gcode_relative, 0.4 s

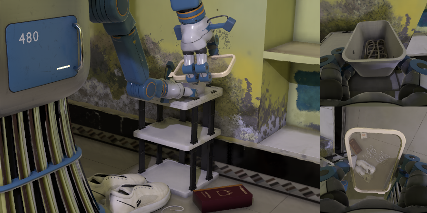R 356 319 585, 11 39 -92, 20 -91 -36, 77, tips 0 -50 116, 15 49 117, -15 49 117. L 12 745 375, 2 97 -23, 100 -2 0, 65, tips 0 46 116, 15 -43 117, -15 -40 117. Camera 954 -709 844, -55 78 -29, 82 58 1

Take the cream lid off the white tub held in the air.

T1 G91 G1 X0.0 Y0.0 Z0.0 A0.0 B0.0 C0.0 S62.3
T2 G91 G1 X0.0 Y0.0 Z0.0 A0.0 B0.0 C0.0 S67.5
T2 M100 (thumb) 0.0 21.7 4.7
T2 M100 (index) 0.1 -18.0 3.7
T2 M100 (middle) -0.1 -18.8 4.8
